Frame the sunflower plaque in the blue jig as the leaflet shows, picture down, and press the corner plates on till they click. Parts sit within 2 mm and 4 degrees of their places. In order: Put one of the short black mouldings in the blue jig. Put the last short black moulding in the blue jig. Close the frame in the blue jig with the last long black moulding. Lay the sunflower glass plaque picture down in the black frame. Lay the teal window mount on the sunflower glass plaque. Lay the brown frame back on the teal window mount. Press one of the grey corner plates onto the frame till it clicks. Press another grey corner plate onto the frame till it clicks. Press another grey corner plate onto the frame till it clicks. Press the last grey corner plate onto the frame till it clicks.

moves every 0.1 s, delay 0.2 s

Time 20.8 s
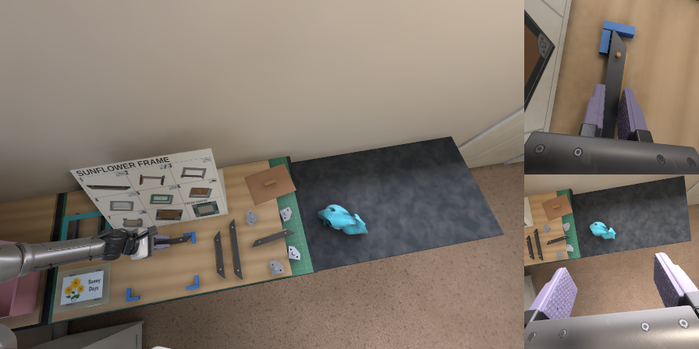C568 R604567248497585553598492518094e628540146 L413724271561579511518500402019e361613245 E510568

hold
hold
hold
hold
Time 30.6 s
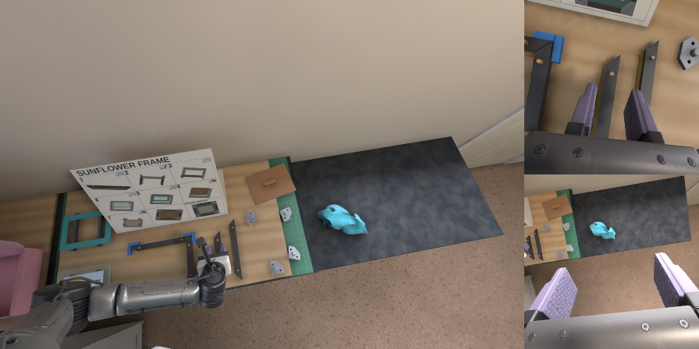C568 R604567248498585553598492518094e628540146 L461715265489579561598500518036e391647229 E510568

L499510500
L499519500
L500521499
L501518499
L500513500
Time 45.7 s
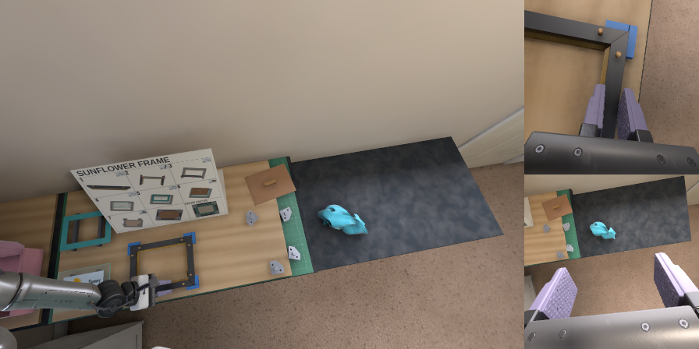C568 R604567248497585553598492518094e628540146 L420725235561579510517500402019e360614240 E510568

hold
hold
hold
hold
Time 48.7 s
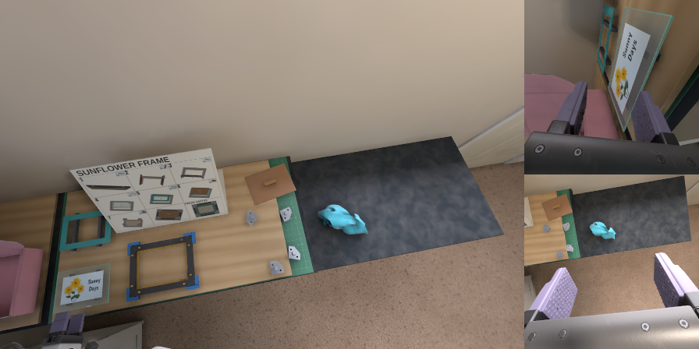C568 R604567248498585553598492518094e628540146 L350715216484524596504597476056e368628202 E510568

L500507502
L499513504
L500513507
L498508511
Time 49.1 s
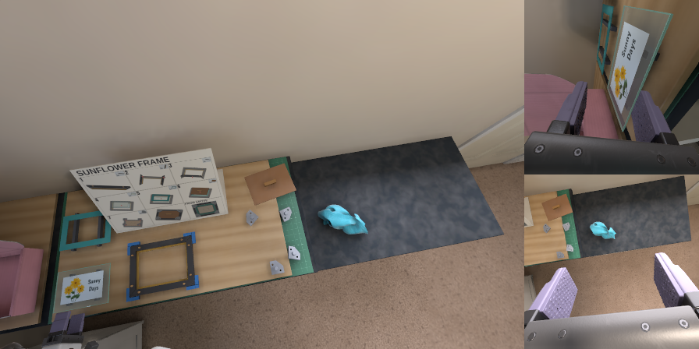C568 R604567248497585553598492518094e628540146 L349716217483524596504597476056e369629202 E510568

L497504514
L497501515500499500460
L498500510500500500460
L499500505500500500460
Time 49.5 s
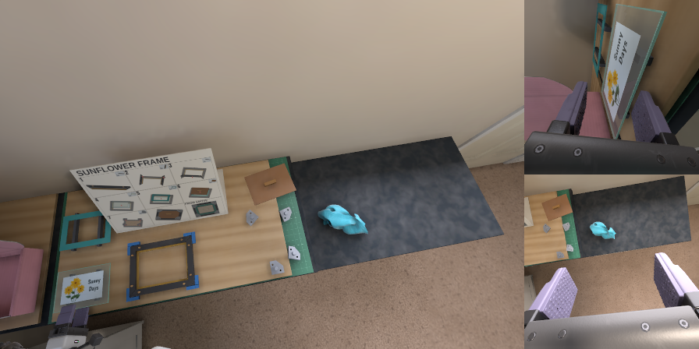C568 R604567248497585553598492518094e628540146 L349720221483524596504597476056e372633202 E510568

L500500502
L500500501500500500460
L499499501500500500463
hold
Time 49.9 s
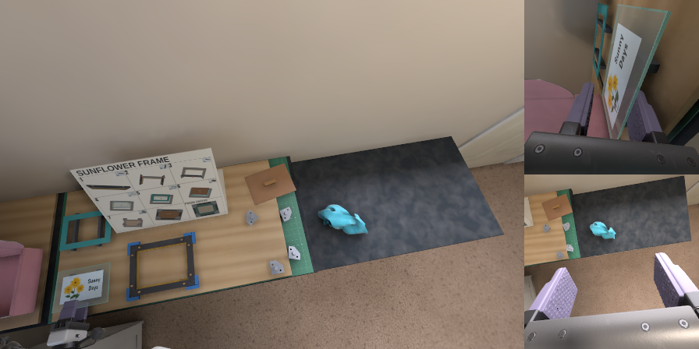C568 R604567248498585553598492518094e628540146 L349720224483524596504597476037e371632204 E510568

L500500500
hold
hold
L500494500
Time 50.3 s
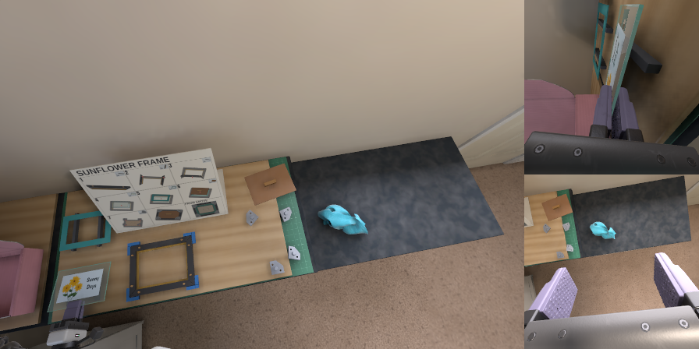C568 R604567248497585553598492518094e628540146 L348720224483524596504597476003e371632204 E510568

L501487500
L502480501501499497500
L506477501502498491500
L512474503503496483500e480476514
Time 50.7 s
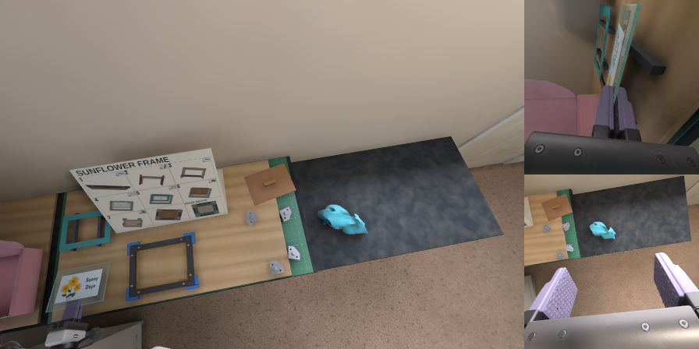C568 R604567248497585553598492518094e628540146 L349717224483525595505597476002e368629205 E510568

L518471505505494476500
L524471507507492469500
L528472507508491464500
L530475508508490461500
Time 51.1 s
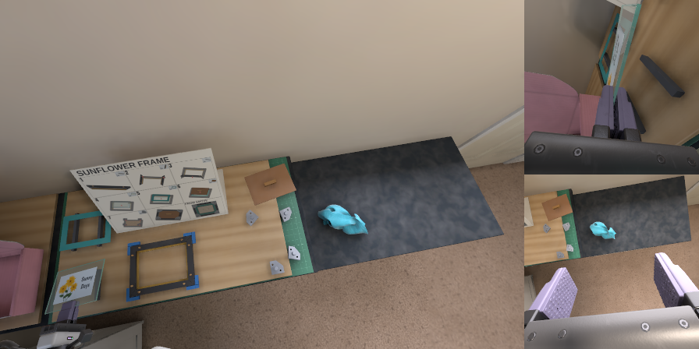C568 R604567248497585553598492518094e628540146 L354706225482525595529594481002e359619211 E510568

L530478508508490460500
L530482508508490460500
L529487507508490462500
L530491507508490461500
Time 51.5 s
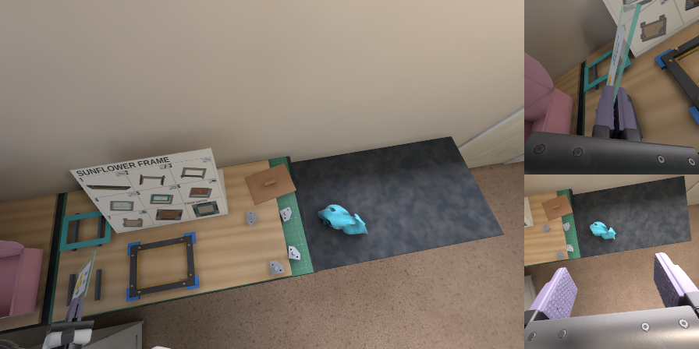C568 R604567248497585553598492518094e628540146 L366695229482525595578563498002e354610214 E510568

L530495507508490461500
L530499508508490461500e505510501
L530503508508490461500
L530507508508490461500
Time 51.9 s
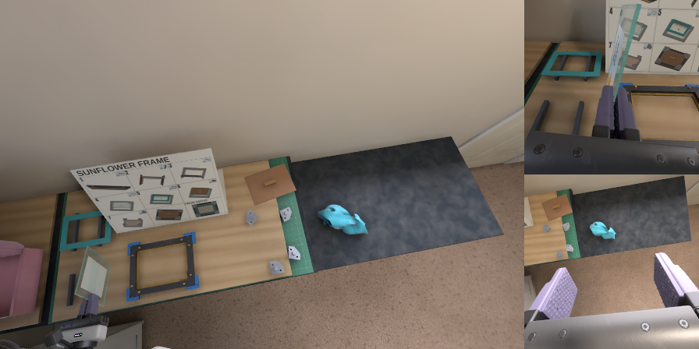C568 R604567248497585553598492518094e628540146 L379691232482525595598508517002e354610214 E510568

L530510507508490461500
L530515507508489461500
L529519508507489461500
L529523508507490462500
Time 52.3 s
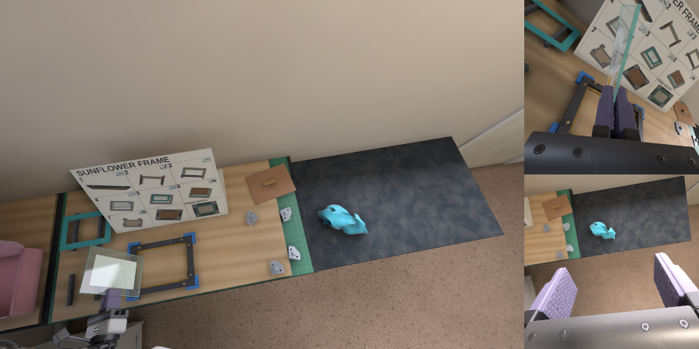C568 R604567248498585553598492518094e628540146 L393694235482525595582450529002e358616213 E510568

L529525507508490462500e523527496
L526526506507491466500
L522526506505493472500
L514523503504495481500
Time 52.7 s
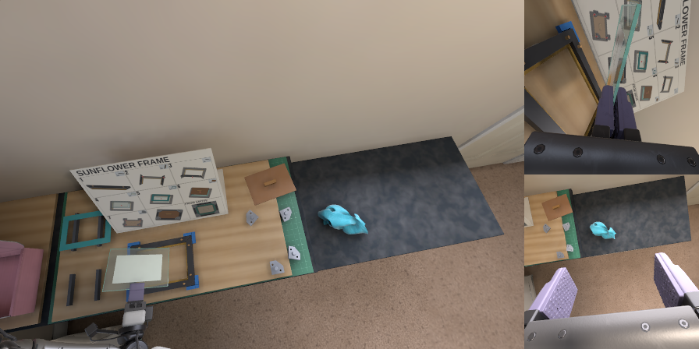C568 R604567248497585553598492518094e628540146 L405704238481525595535411530002e366628210 E510568

L508519501502497488500
L504514501501498495500
L501509501
L500504500500500500500
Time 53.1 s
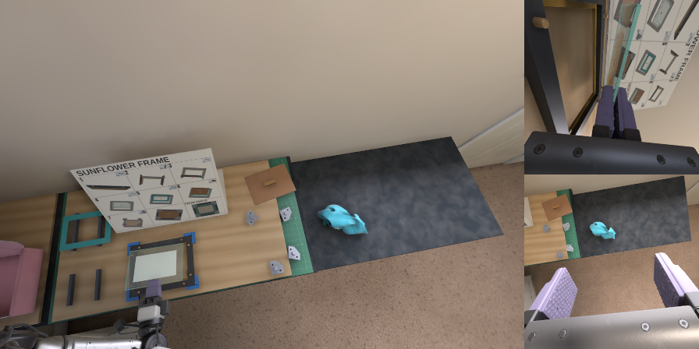C568 R604567248498585553598492518094e628540146 L412714240481525595503404526002e375636208 E510568

hold
hold
L500499500501500500500
hold
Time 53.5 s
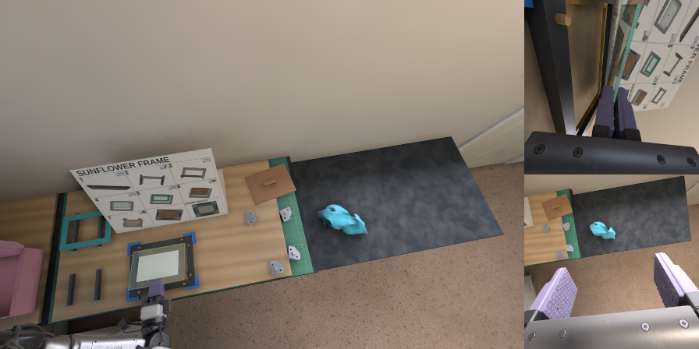C568 R604567248497585553598492518094e628540146 L413717240481526595501404526002e377638208 E510568

hold
L500500501500500500500
L500501502499500500500
L500503502
L500505501
L502505500
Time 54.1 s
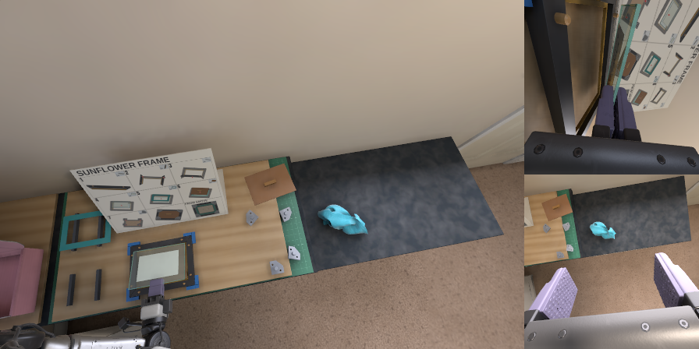C568 R604567248497585553598492518094e628540146 L413717240481526595501404527002e377637208 E510568

L503503501500500499500
L502503501501500498500
L500503500501500497500
L499503499501500496500
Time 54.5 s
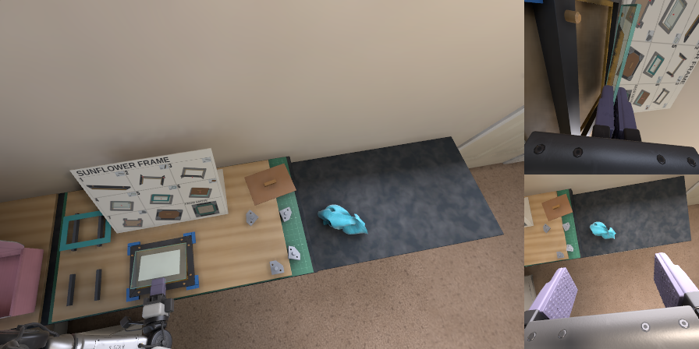C568 R604567248498585553598492518094e628540146 L413719241481526595500404527002e378639208 E510568

L499503499501500497500
L499502499
L499501500500500499519
hold
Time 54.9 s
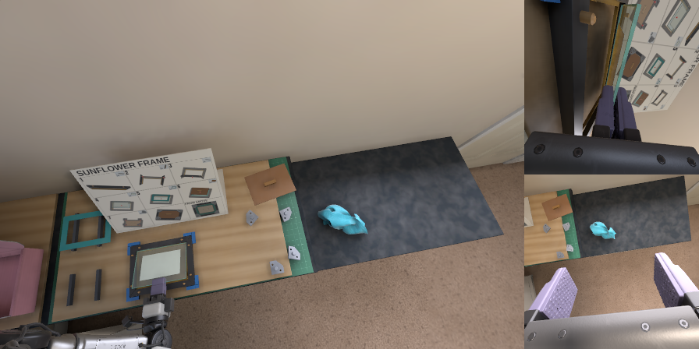C568 R604567248497585553598492518094e628540146 L413720241482526595496403526002e379639208 E510568

hold
L500500500
hold
hold
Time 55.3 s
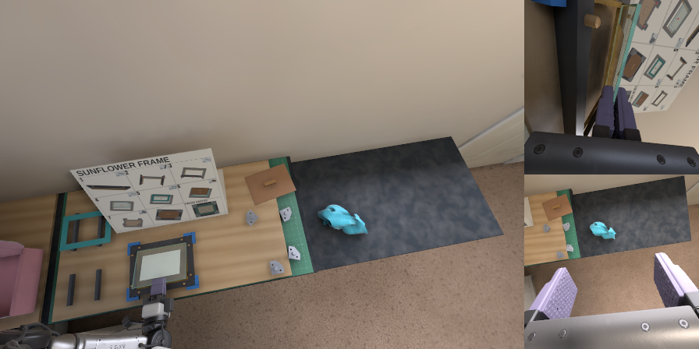C568 R604567248497585553598492518094e628540146 L413721241483526595495404526006e379639208 E510568

L500500500498500500500
L500503501489500498500
L499505502479500496500
L498503502474500496500e475479517
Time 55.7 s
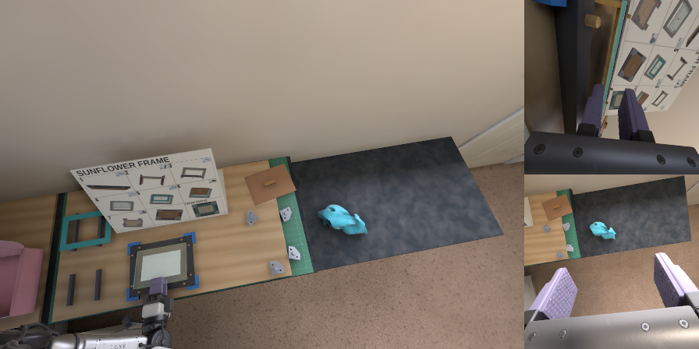C568 R604567248497585553598492518094e628540146 L413721241483527595495404527021e378639208 E510568

L499502501473500495500
L500501500474500495500
L501500499476501496500
L501499498486501497500
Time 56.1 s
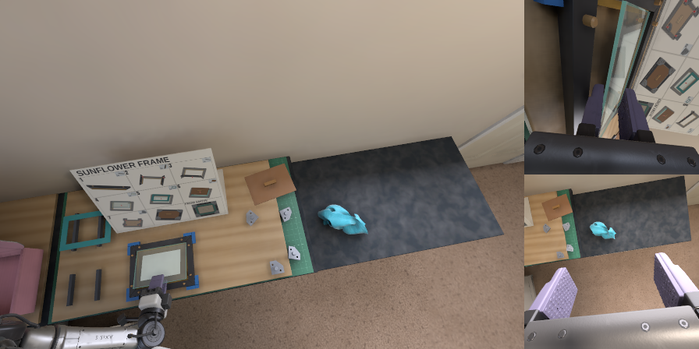C568 R604567248497585553598492518094e628540146 L413722241485560579489420559021e369631214 E510568

L501498498
L501500496499500500500
L500501496
L500501496
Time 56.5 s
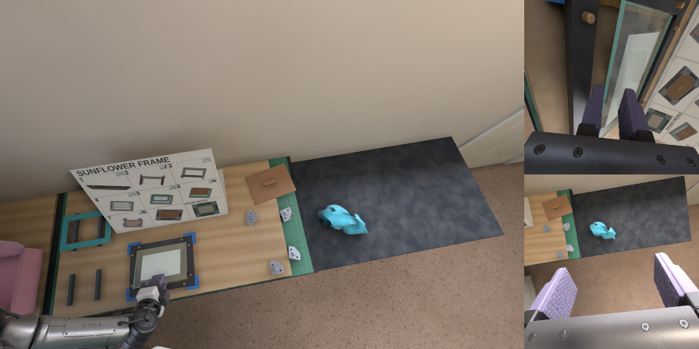C568 R604567248497585553598492518094e628540146 L413722240489576563486436575021e364625218 E510568

L501501496
L501501497
L501500497
L500500497
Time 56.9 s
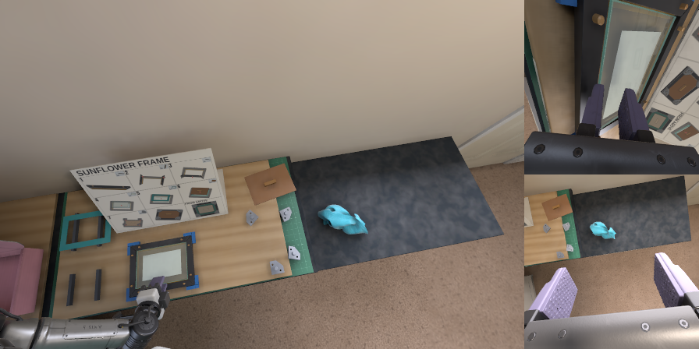C568 R604567248497585553598492518094e628540146 L413722239489577563487436576021e365626217 E510568

L500500499
hold
hold
L500490500
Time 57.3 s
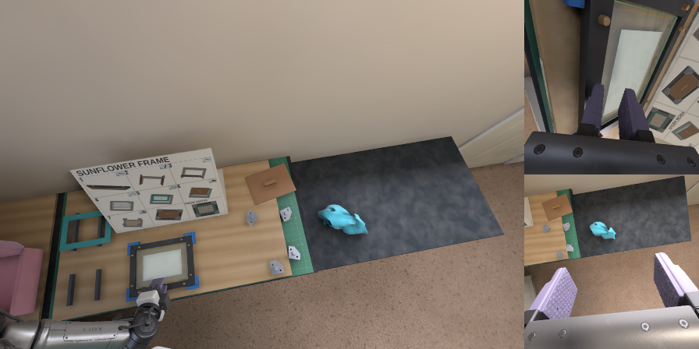C568 R604567248497585553598492518094e628540146 L413722238489577563487436576021e365626217 E510568

L499480500500500500535
L494477499500499501500
L488478497500499502500
L478481495499499504500
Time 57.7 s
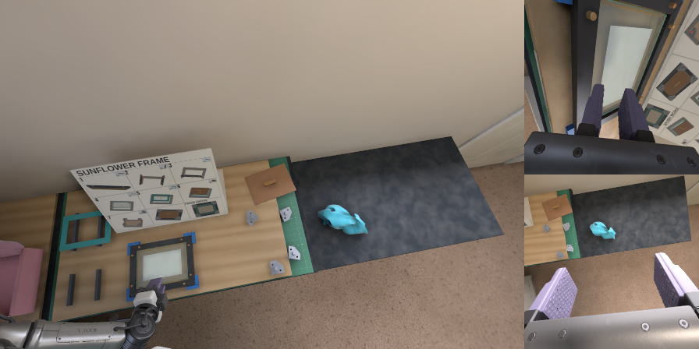C568 R604567248497585553598492518094e628540146 L413717238488577563487436576021e363623217 E510568

L466484494498498506500
L454487492497497508500e484472508
L444488491495496509500
L438489494494495511500
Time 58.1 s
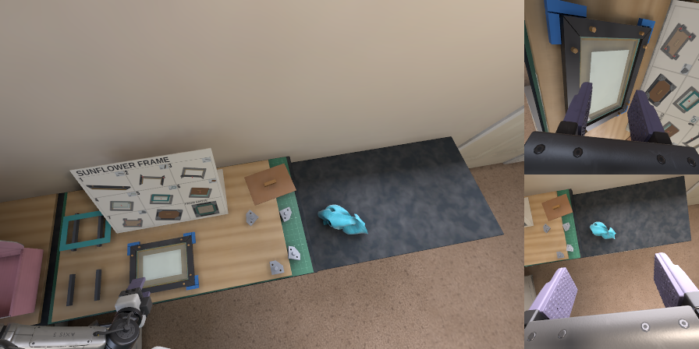C568 R604567248497585553598492518094e628540146 L401709235481577561489437577050e357615218 E510568

L435490496492495512500
L435492502491495511500
L435493508489495511500
L438495514487494511500
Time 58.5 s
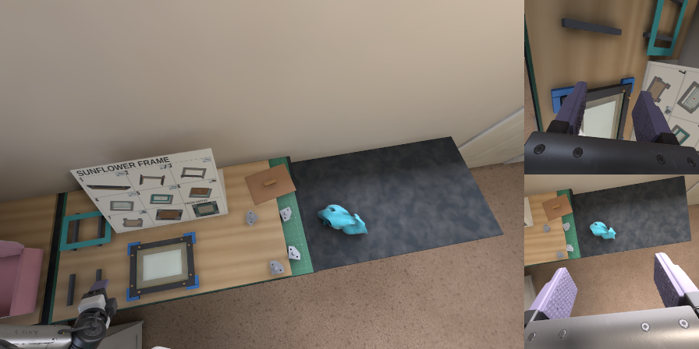C568 R604567248497585553598492518094e628540146 L374705233465579551494444583056e350601222 E510568

L441497521486494510500
L446500530484494508500
L452504538483494506500
L461507546483495504500
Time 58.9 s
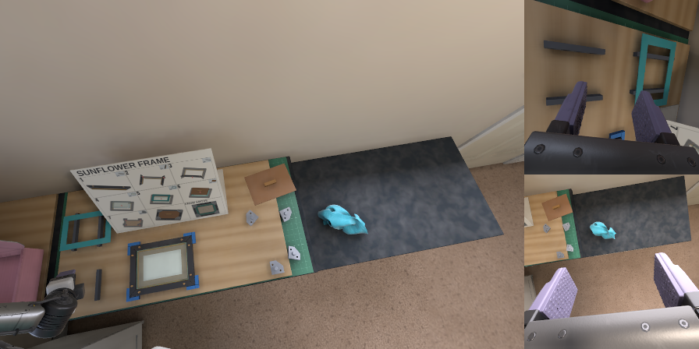C568 R604567248497585553598492518094e628540146 L347703240449580531494460592056e347589227 E510568

L469509550484495502500
L477511553485495501500
L485512551487496500500
L492511544489497499500
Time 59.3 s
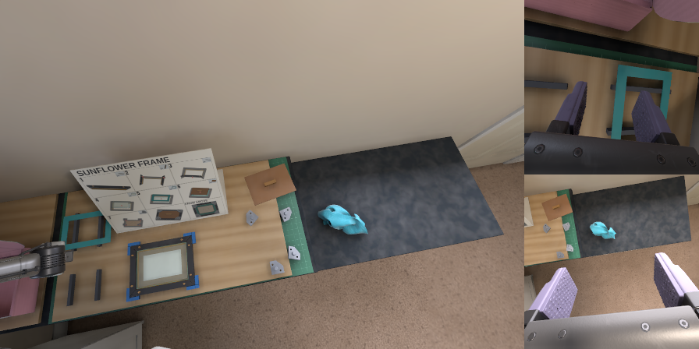C568 R604567248497585553598492518094e628540146 L331706261443582507488483598056e348590233 E510568

L495509535491497498500
L498507524
L500505514497500499500
L500502505498500500500
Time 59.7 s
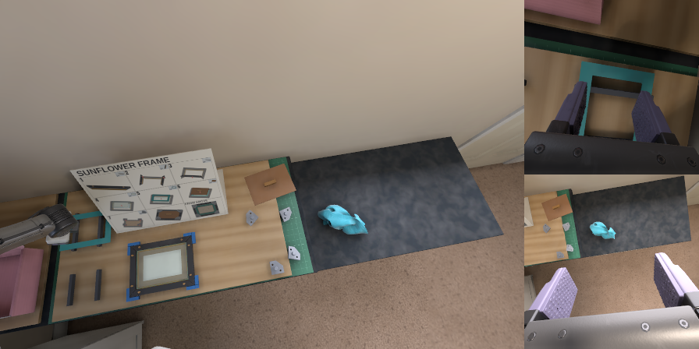C568 R604567248498585553598492518094e628540146 L327711279445583492482498598056e353601240 E510568

L500500502
hold
hold
L500512500
L499523500
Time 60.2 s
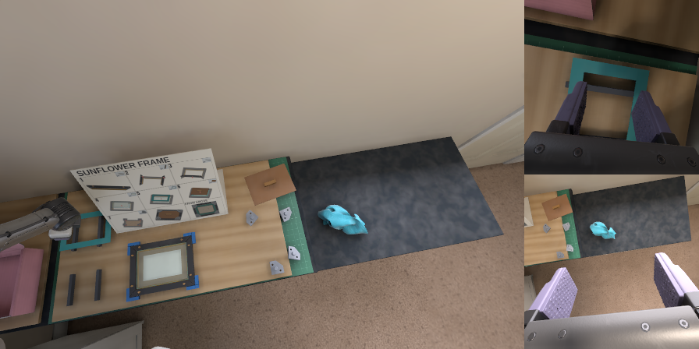C568 R604567248497585553598492518094e628540146 L327711282445583490482500598056e356604242 E510568

L501527499e515523507
L500522500
L500515501
L501509500500500500514
